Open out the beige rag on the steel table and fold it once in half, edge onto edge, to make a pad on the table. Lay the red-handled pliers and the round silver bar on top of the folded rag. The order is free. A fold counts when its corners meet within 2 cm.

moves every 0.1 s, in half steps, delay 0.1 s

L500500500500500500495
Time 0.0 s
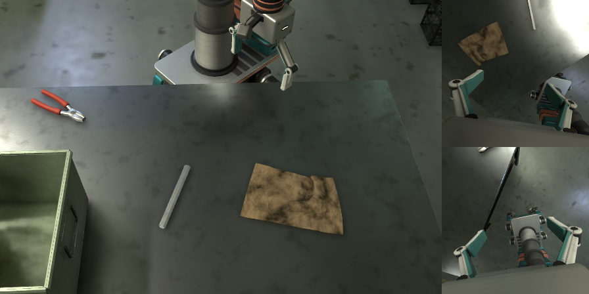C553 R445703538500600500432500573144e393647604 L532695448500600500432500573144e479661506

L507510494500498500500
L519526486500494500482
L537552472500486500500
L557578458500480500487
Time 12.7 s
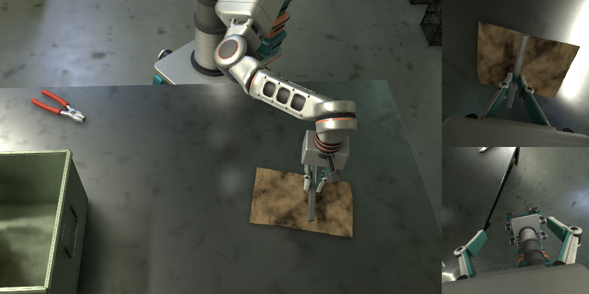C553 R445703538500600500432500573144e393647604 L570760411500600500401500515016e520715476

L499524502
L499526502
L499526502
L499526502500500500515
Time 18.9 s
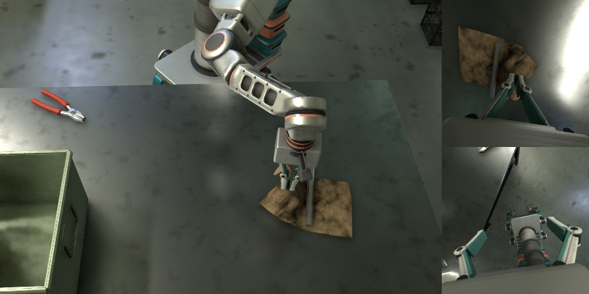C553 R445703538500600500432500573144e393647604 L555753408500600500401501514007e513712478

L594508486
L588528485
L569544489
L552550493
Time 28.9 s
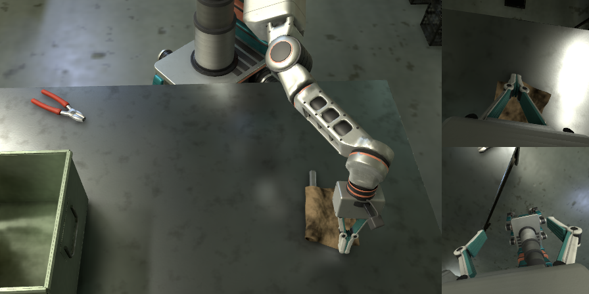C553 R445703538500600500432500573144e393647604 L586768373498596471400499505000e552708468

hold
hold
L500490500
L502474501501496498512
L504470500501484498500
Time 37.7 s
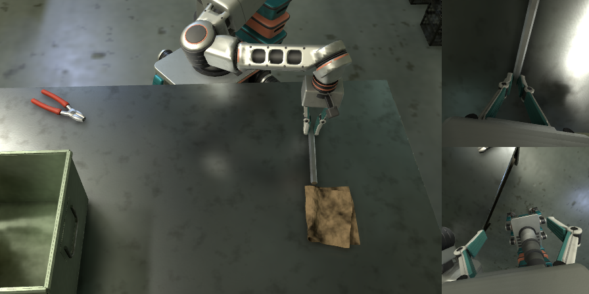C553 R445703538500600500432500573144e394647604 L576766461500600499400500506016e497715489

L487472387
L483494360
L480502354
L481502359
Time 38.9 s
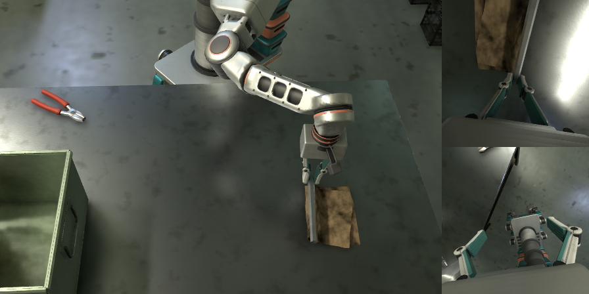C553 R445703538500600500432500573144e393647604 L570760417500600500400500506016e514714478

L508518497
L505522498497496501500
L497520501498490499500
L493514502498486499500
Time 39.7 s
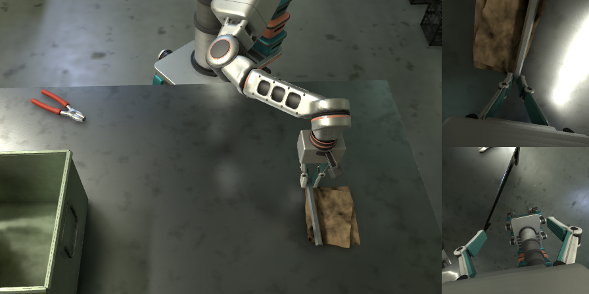C553 R445703538500600500432500573144e393647604 L569765417500600499400500495016e515718479

hold
L500500500
hold
hold
L504482501500502500500
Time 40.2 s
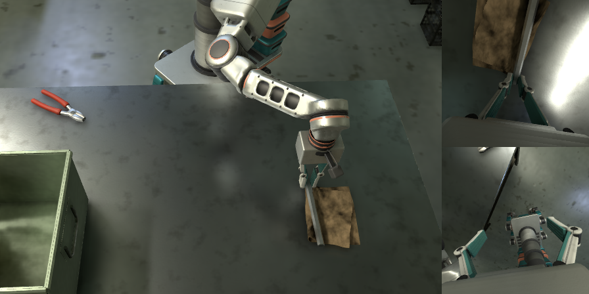C553 R445703538500600500432500573144e393647604 L568766417500600500400500492016e515718480

L506468500500506500500
L508466501500514500500
L510478502500524500500
L509490499500528500500
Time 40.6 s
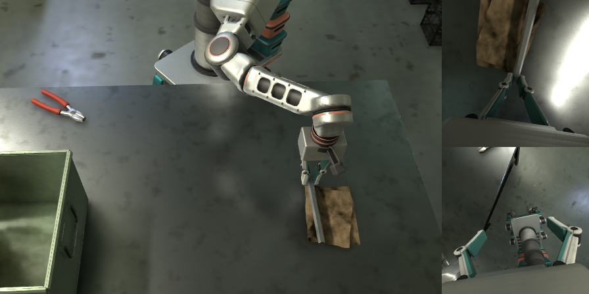C553 R445703538500600500432500573144e393647604 L569761417500600500400500496016e514715478

L509498499500528500500
L506506500498522499500
L506512500498514499500
L504518501
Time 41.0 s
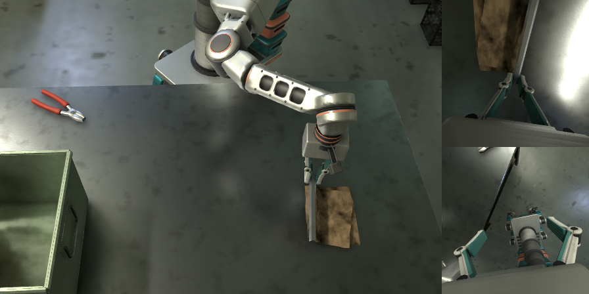C553 R445703538500600500432500573144e393647604 L571761417500600500401500512016e514712477

L502520501500500500500
L500520500500496500500
L500518500500492500500
L500516500500492500500
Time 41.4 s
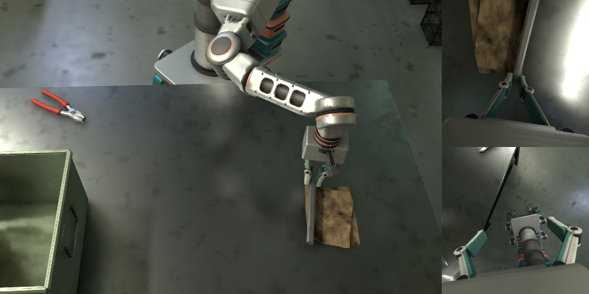C553 R445703538500600500432500573144e393647604 L571764417500600500401500514016e515715478

L498514499500492500500
hold
hold
hold
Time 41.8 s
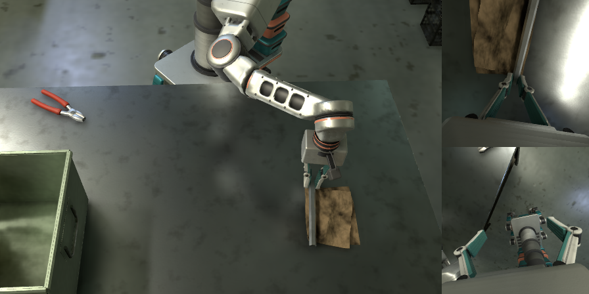C553 R445703538500600500432500573144e393647604 L571767417500600500400500509016e516718479

L503500499500496500500
L505500498500494500515
hold
L503500499
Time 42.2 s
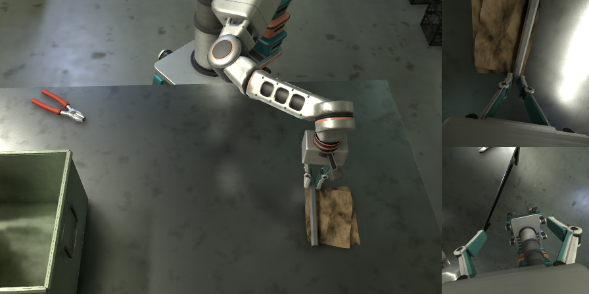C553 R445703538500600500432500573144e393647604 L572767417500600500400500507016e516718479

hold
hold
hold
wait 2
L500482500
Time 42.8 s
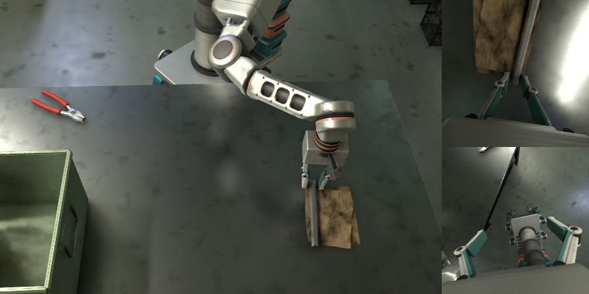C553 R445703538500600500432500573144e393647604 L572767417500600500400500507031e516718479

L501464496
L509446482498500499500
L520446461496502500500
L536464426492506499500
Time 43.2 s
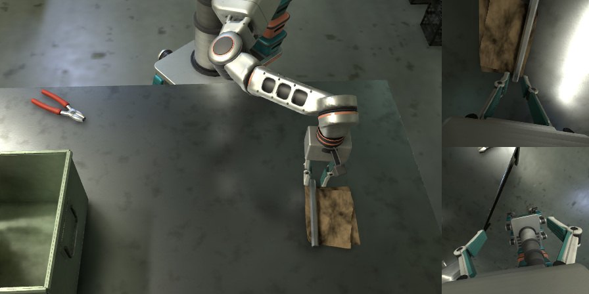C553 R445703538500600500432500573144e393647604 L573760415500600499400500507031e516714477

L549488399487508499503
L557506383486508499500
L559510379483508500500
L553510388483508500500
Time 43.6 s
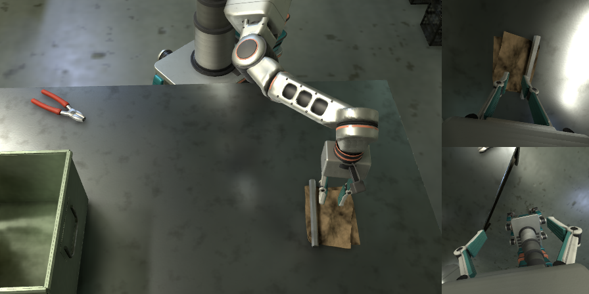C553 R445703538500600500432500573144e393647604 L581758397501600493401502511034e531710471

L547510404483508500500
L533516433
L521522459
L508518480
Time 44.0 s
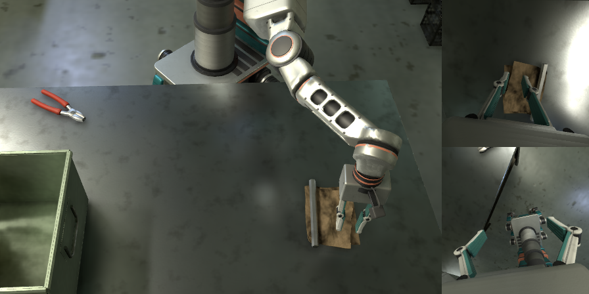C553 R445703538500600500432500573144e393647604 L589760382501599487401503515034e552703467

hold
hold
hold
L501514498498502499500
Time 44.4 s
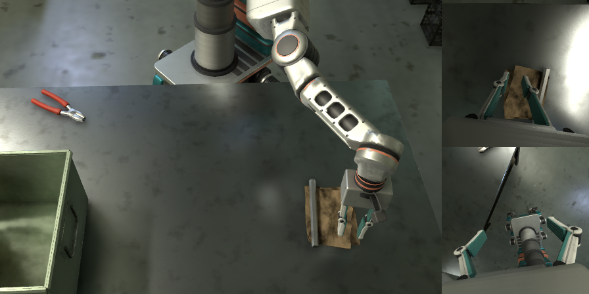C553 R445703538500600500432500573144e393647604 L590762381501599485401503515034e555702467

L503526499
L503530499
L501524498498500499500
L500514500
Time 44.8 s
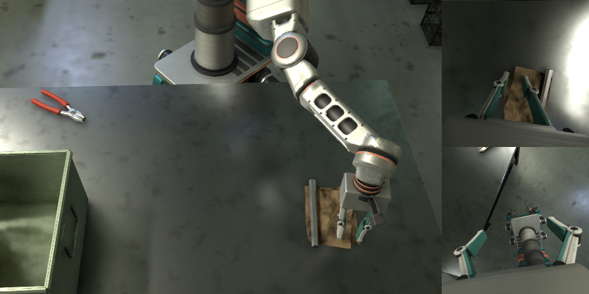C553 R445703538500600500432500573144e393647604 L590766380501599484401503516034e555704468

hold
hold
hold
L496502500500500500496
L491502501500500500487
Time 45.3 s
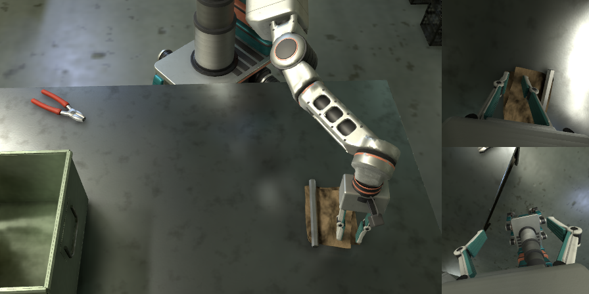C553 R445703538500600500432500573144e393647604 L590767380501599484401504516034e555705468

L487502501
L488502502500500500489
L488502502
L489502500500500500494
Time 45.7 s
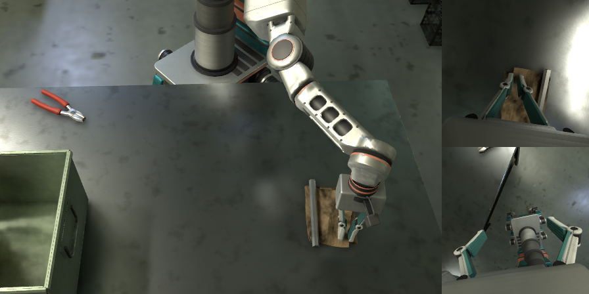C553 R445703538500600500432500573144e393647604 L588767381501599484401503516012e553706468

L489502500
L489502500
L493500502500500500506
hold
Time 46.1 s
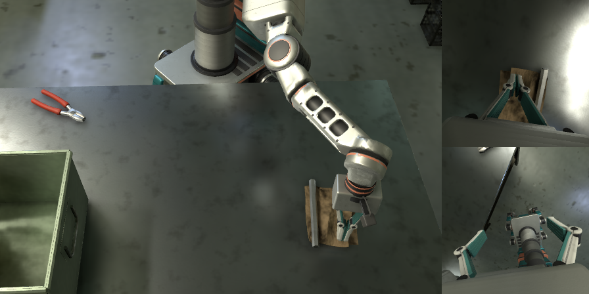C553 R445703538500600500432500573144e393647604 L586768381501599484401503516001e551707468

hold
hold
L500500500500500500495
hold
hold
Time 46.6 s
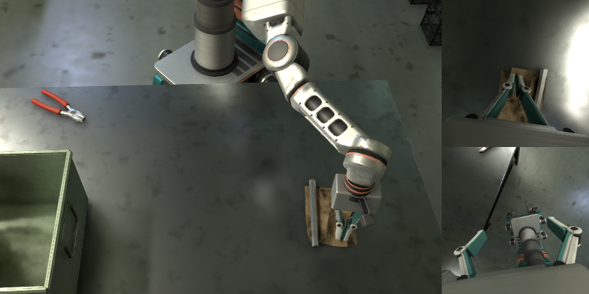C553 R445703538500600500432500573144e393647604 L586768381501599484401504516004e550707468

hold
hold
hold
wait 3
L506500500502498501500
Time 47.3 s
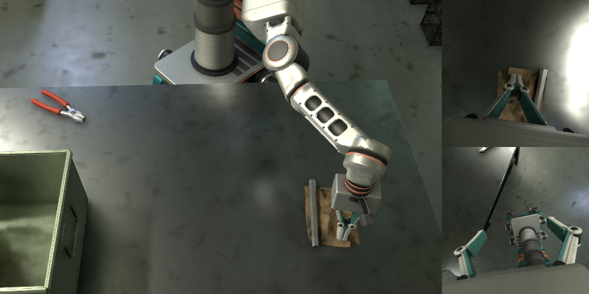C553 R445703538500600500432500573144e393647604 L586768381501599484401504516000e550707468

L510500502502494501500
L518500503502490501500
L520500504500488500500
L522500504500488500500
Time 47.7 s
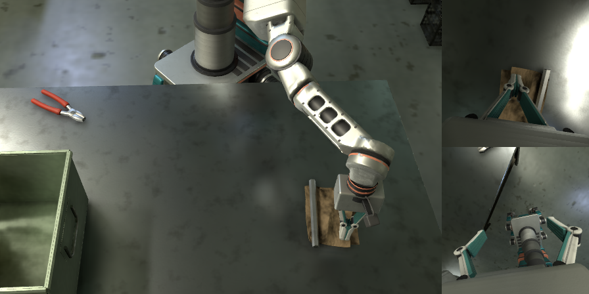C553 R445703538500600500432500573144e393647604 L588768381501599485401503512000e552707468

L522500504499488502500
L521500506499488502500
L519500506500488500500
L512500503
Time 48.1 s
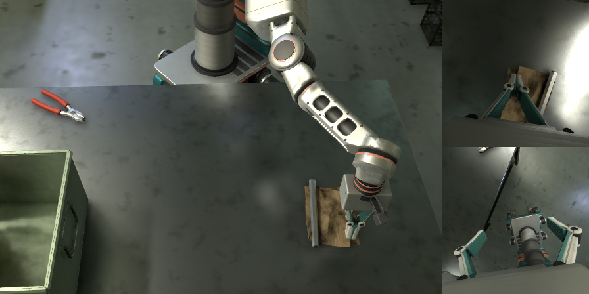C553 R445703538500600500432500573144e393647604 L592768382502599484400502504000e554707468

hold
hold
hold
L501494498499498502510
L500490494499496504513
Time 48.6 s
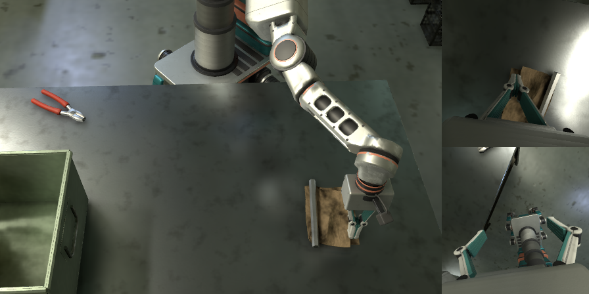C553 R445703538500600500432500573144e393647604 L593768382502599485400503502000e554707468

L503488488498492506500
L500492483497488507511
L501496481496486509500
L500500483496488509500
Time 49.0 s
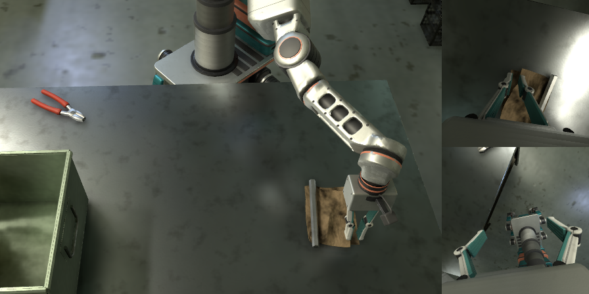C553 R445703538500600500432500573144e393647604 L593766381500599484400500497022e557704468

L501502487497492507500
L500506494
L501510498
L498512499500500500500
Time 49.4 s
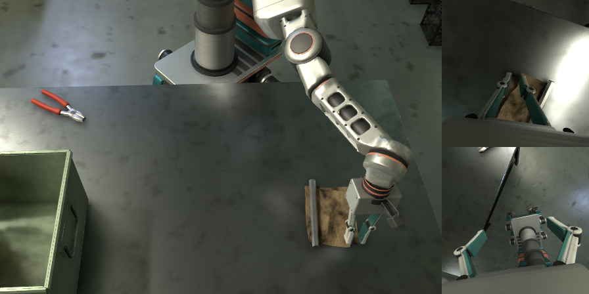C553 R445703538500600500432500573144e393647604 L593766378497598482400495491022e563701468

hold
L500504500
hold
hold
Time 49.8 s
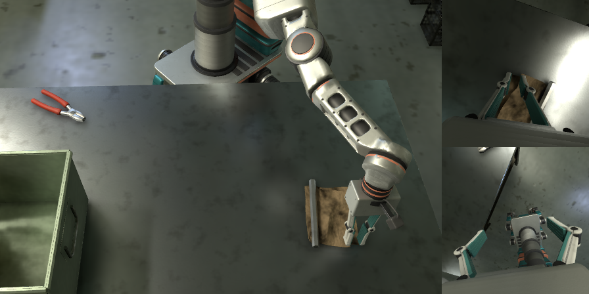C553 R445703538500600500432500573144e393647604 L593768378497598482400495491022e563701468

L503504499500500500497
L505504498501500503490
L507506498500500504490
L509506499500500504490
L508504501
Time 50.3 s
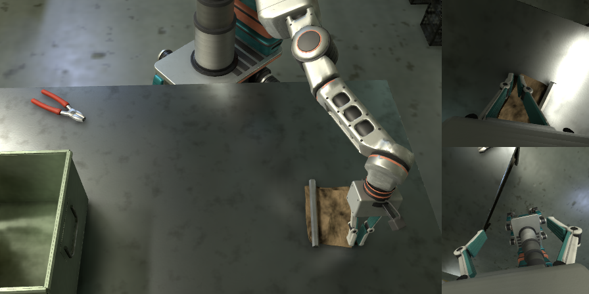C553 R445703538500600500432500573144e393647604 L594768378495598483401494491009e566700468

L508504501499500502500
L506504500499500502500
L504504500
hold
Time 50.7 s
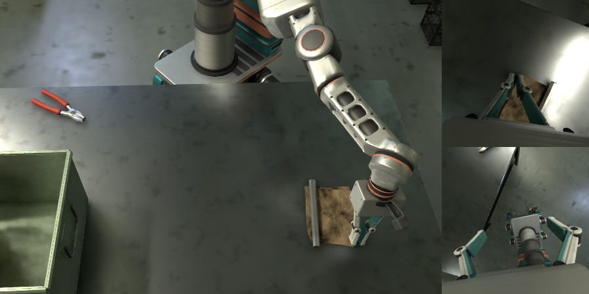C553 R445703538500600500432500573144e393647604 L595768378494598482401492491008e569699468

L501504498500500500497
hold
hold
L500502500500500500508
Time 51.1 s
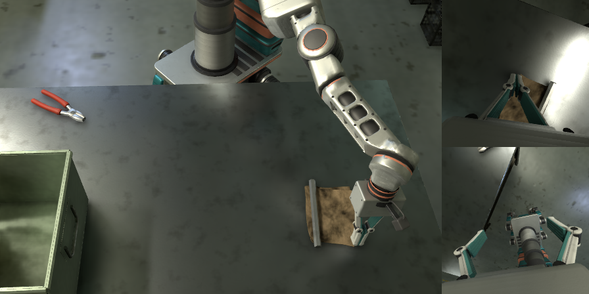C553 R445703538500600500432500573144e393647604 L595768378494598482401492491001e570699468

hold
hold
hold
hold
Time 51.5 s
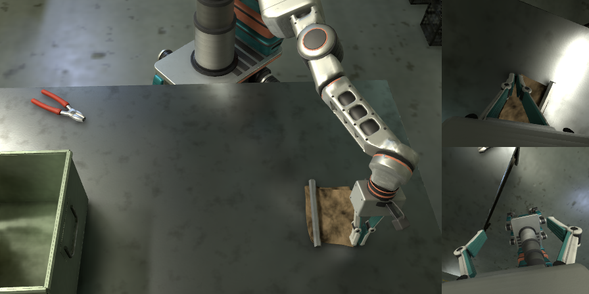C553 R445703538500600500432500573144e393647604 L595768378494598482401492491007e570699468

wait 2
L501496498
L502488501
L502472505
L501460513
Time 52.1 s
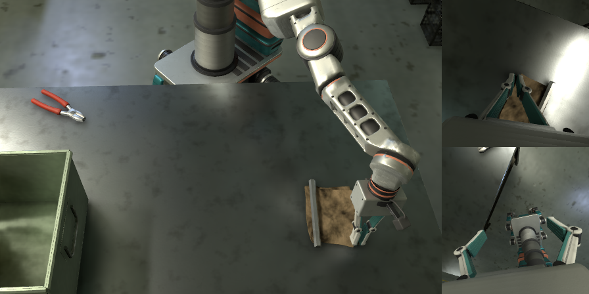C553 R445703538500600500432500573144e393647604 L595767378494598482401492491007e569698468

L500454528
L498454544
L495460552
L493468549
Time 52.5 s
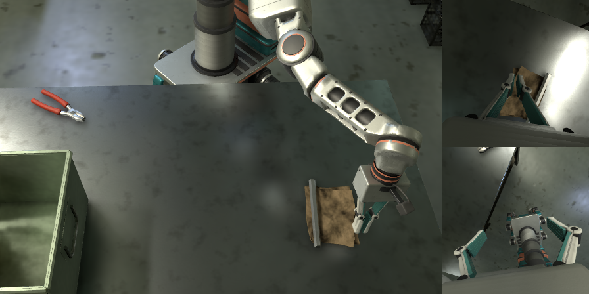C553 R445703538500600500432500573144e394647604 L595759384494598482401492491007e558702467

L494478536
L496488520
L499496508
hold
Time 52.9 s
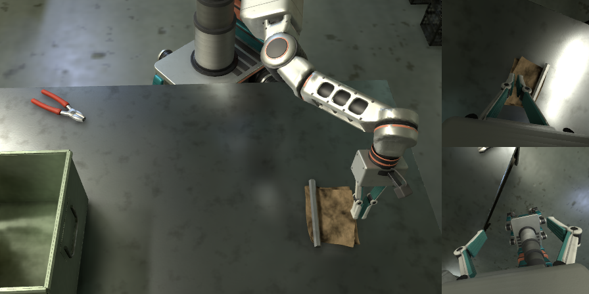C553 R445703538500600500432500573144e394647604 L594755389494598482401492491007e549706468

hold
L484502507504504500504
L464504516510508497513
L431508528517514494500
L410510537522518489516
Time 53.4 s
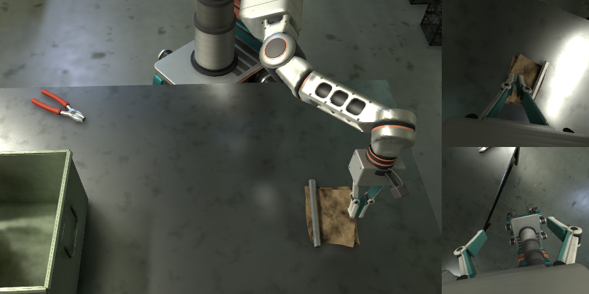C553 R445703538500600500432500573144e393647604 L592755391494599485401493493010e547706468

L405514538523518490500
L418518534521514491500
L442526522513510494500
L463532511
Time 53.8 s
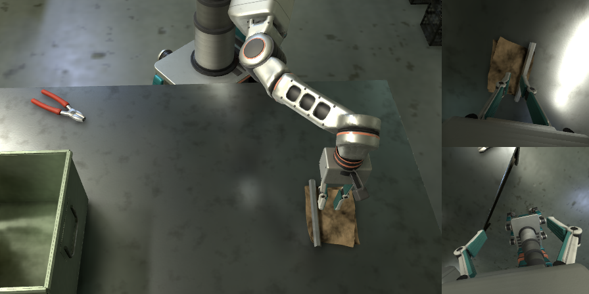C553 R445703538500600500432500573144e394647604 L576757397499600497400499503026e535708470

L483526504
L493514502502500501500
hold
hold
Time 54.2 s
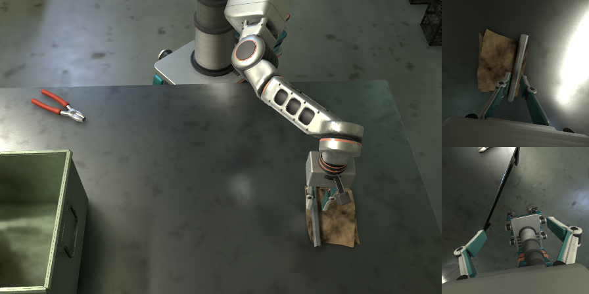C553 R445703538500600500432500573144e393647604 L571762399500600500400500505026e531711471

L500510500500498500497
L498522499
L498528499
L498524499
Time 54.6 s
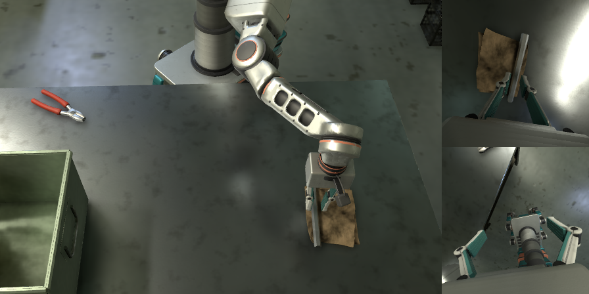C553 R445703538500600500432500573144e393647604 L571763399500600500400500504025e532712471

L500514500
hold
L500502500
L500500500499500502477
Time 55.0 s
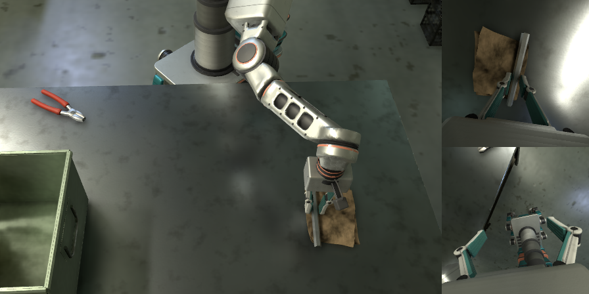C553 R445703538500600500432500573144e393647604 L571766399500600500400500504023e532714472

hold
hold
hold
hold
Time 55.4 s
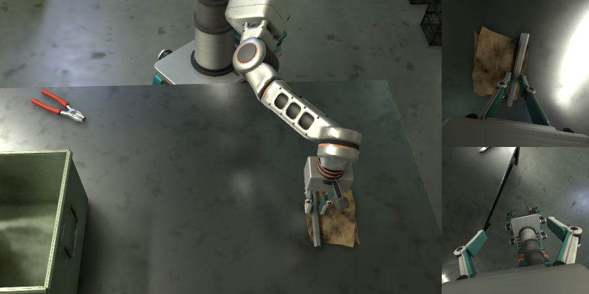C553 R445703538500600500432500573144e393647604 L571766399499600500400499504023e532714472

hold
hold
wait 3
L500492500499500497500
L500480500
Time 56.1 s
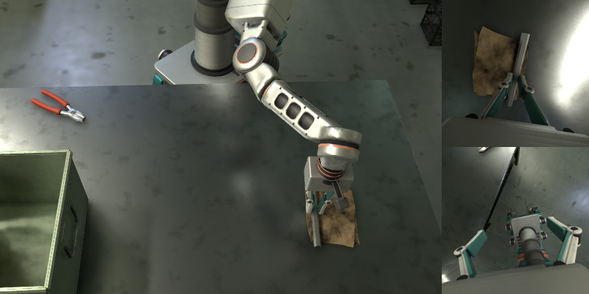C553 R445703538500600500432500573144e393647604 L571766399499600500400499504016e532714472

L500470500
L499466502
L500474500
L500486500
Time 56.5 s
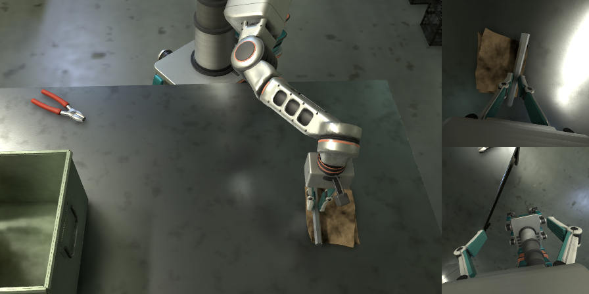C553 R445703538500600500432500573144e393647604 L571762399500600500400500504016e531712472

hold
hold
L488502502
L480504503502502501500
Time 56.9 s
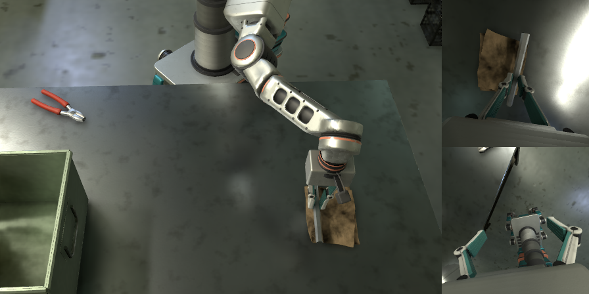C553 R445703538500600500432500573144e393647604 L571760399500600500400500504016e531711471

L478510502
L488514502
L497516501500498500500
L504514500499496502500
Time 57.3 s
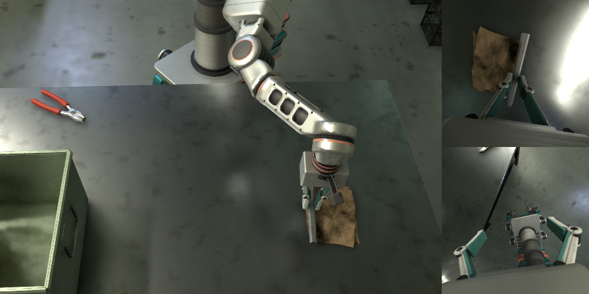C553 R445703538500600500432500573144e393647604 L568762399500600501400500505016e529712472

L507512498500494500500
L509510499500492500500
hold
hold
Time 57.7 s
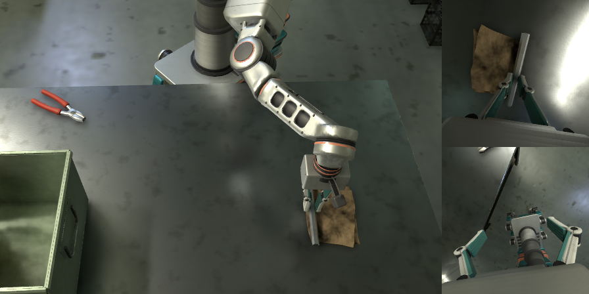C553 R445703538500600500432500573144e393647604 L569765399500600501400500501016e530713472

hold
L500486504
L501476513
L504476538500502500500
L507486569
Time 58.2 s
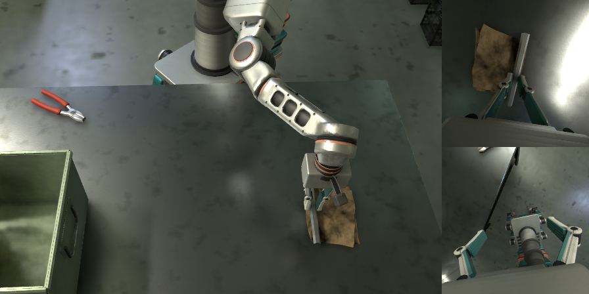C553 R445703538500600500432500573144e393647604 L570763400500600500400500500016e529713472

L509494602500502500500
L510498627501504498500
L512500634503504499500
L511502625
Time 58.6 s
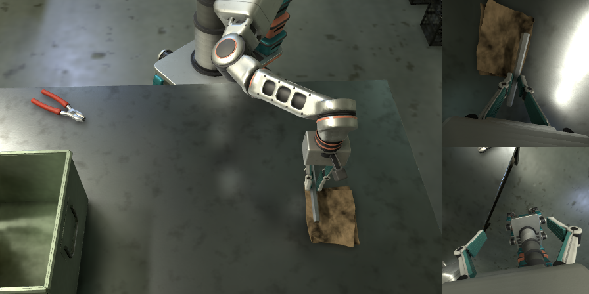C553 R445703538500600500432500573144e394647604 L571761415500600498400500502016e516715478

L510510594504502500500
L507518565
L504526538
L501530520502500501516
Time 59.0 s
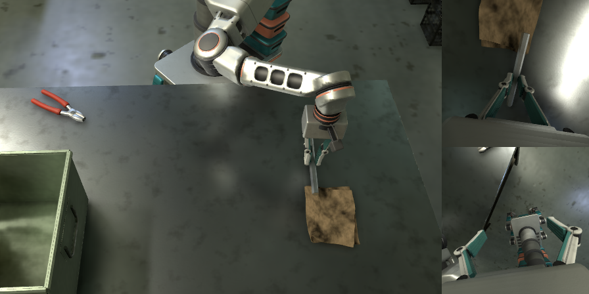C553 R445703538500600500432500573144e394647604 L573762434500600499400500504016e506716483

L501522509
hold
hold
hold
